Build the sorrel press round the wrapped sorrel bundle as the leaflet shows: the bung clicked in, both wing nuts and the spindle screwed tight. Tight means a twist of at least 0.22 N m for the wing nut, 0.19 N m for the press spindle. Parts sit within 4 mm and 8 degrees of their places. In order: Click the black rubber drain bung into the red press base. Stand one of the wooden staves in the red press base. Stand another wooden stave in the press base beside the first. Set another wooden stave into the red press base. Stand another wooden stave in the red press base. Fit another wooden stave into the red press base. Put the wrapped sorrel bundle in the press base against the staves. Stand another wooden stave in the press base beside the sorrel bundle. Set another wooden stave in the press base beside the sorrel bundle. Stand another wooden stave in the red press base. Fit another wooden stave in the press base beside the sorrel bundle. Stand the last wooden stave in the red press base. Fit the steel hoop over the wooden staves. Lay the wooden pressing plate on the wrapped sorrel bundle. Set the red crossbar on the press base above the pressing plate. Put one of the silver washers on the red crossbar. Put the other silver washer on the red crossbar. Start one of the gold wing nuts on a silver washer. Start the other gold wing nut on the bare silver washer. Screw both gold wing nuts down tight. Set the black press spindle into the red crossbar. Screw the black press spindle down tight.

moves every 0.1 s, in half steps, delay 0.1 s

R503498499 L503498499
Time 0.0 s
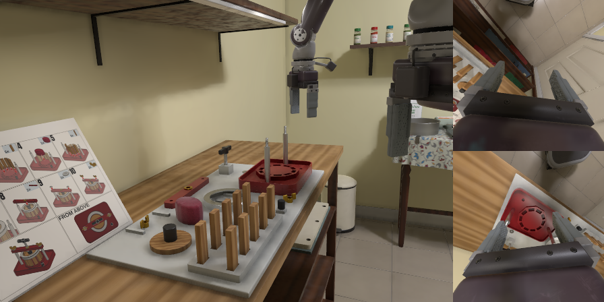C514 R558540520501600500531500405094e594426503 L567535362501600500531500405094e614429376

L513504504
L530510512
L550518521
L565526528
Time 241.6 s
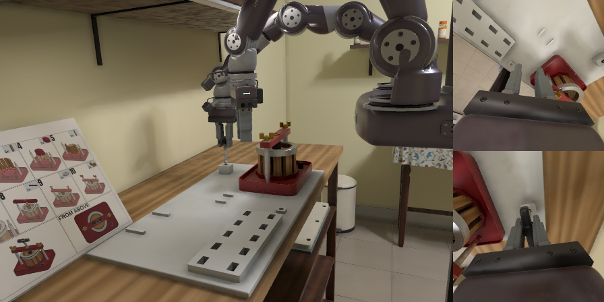C514 R496565538500600500407500537021e551468524 L511546465500600500485500599030e548434442

R513496479500468500500
R514496475500464500500
R514496475500464500500
R516496476500462500500
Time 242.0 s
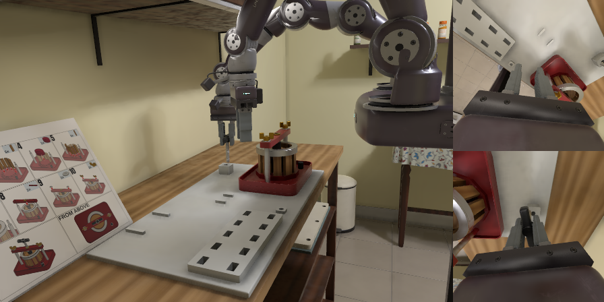C514 R498564534500600500401500515021e553465522 L510546465500600500485500599030e548434442

R516496476500462500500
R516496476500462500500
R516490476500462500500
R518486477500464500500
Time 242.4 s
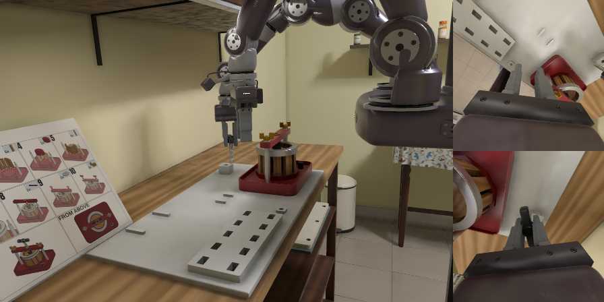C514 R501564529500600500401500486021e554462519 L511546465500600500485500599030e548434442

R518482477501464498500
R518480477501462498500
R518478478500462500500
R520478479500462500500
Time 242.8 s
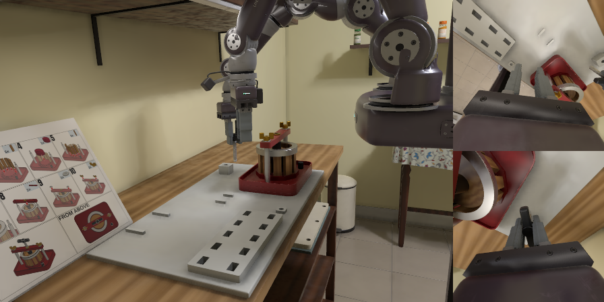C514 R505560523500600500411500455021e557456516 L511546465500600500485500599030e548434442

R520478479500462500500
R520478479500464500500
R521476480500464500500
R523474480500462500500
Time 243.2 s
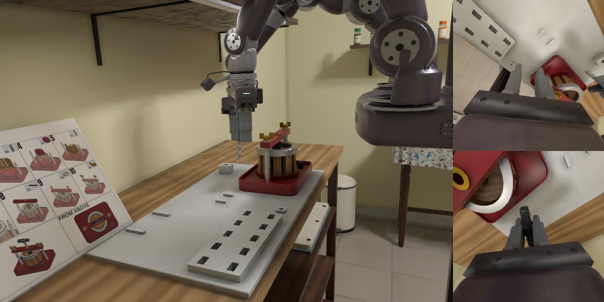C514 R508557519500600500425500434021e559452514 L511546465500600500485500599030e548434442

R523466482500462500500
R523456482500464500500
R525452483501464498500
R526450485501462498500
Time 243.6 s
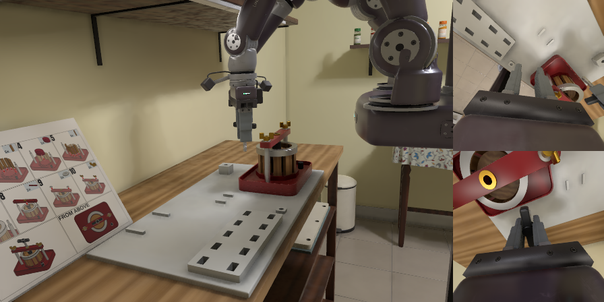C514 R512549515499600500446500416021e565446511 L511546465500600500485500599030e548434442

R525454487500462500500
R527462490500464500500
R528464490501464498500
R530464493501462498500
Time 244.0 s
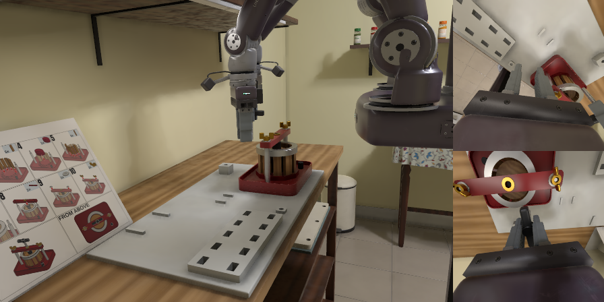C514 R518539512499600500476500403021e573437509 L511546465500600500485500599030e548435442

R528470497500462500500
R530478499500462500500
R528488503500462500500
R528494505500464500500
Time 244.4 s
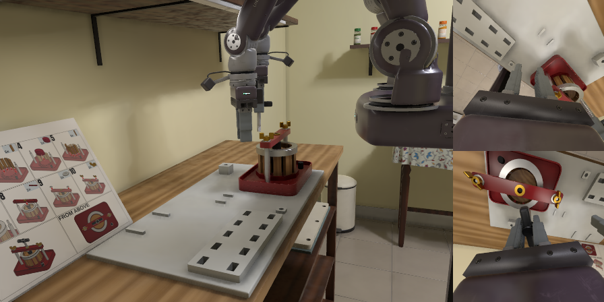C514 R524534511499600500502500400021e578433509 L511546465500600500485500599030e548435442

R527496507500464500500
R529498509501462498500
R527498513501462498500
R525498514502464501500
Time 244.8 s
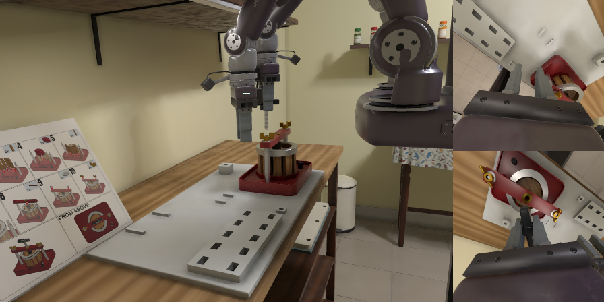C514 R530534513500600500534500406021e583431510 L511546465500600500485500599030e548435442

R523498514502466501500
R519498513500470500500
R514504509500480500500
R509508505500488500500
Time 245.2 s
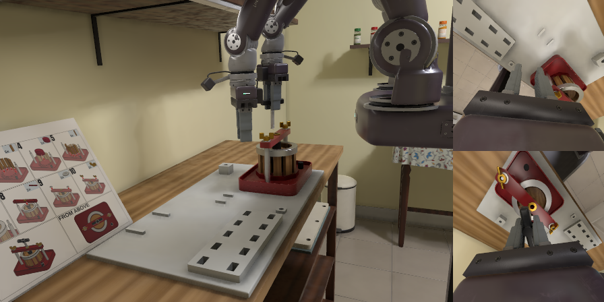C514 R534534516500600500554500416021e585430511 L511546465500600500485500599030e548435442

R506506502
R504502499
hold
R503498499
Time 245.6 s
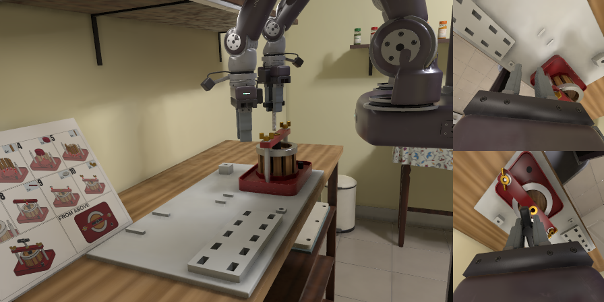C514 R535536517500600500558500419021e585430511 L511546465500600500485500599030e548435442

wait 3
R503498497
R504498493
R506498489501500498500
R506498487
